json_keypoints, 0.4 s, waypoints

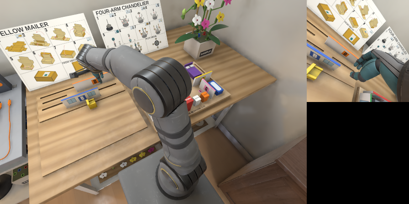R 550 104 137, 0 -1 -100, 98 -19 0, 18, tips 13 24 104, 17 54 105, 3 55 105. Base. Camera 5 124 613, 53 -29 -80, -48 -88 0
{"arm": {"points": [550.5, 105.1, 256.8, 531.6, 107.7, 136.8, 569.0, 100.6, 136.8], "thumb": [12.8, 23.8, 104.1], "index": [17.5, 54.2, 105.1], "middle": [3.4, 54.7, 105.1]}, "base": [0.0, 0.0, 0.000]}

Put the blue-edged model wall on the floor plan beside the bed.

{"arm": {"points": [565.4, 203.4, 235.2, 546.5, 203.1, 115.2, 584.3, 202.7, 115.2], "thumb": [12.9, 23.8, 104.1], "index": [17.5, 54.4, 105.2], "middle": [3.5, 54.8, 105.1]}, "base": [0.0, -0.1, 0.000]}
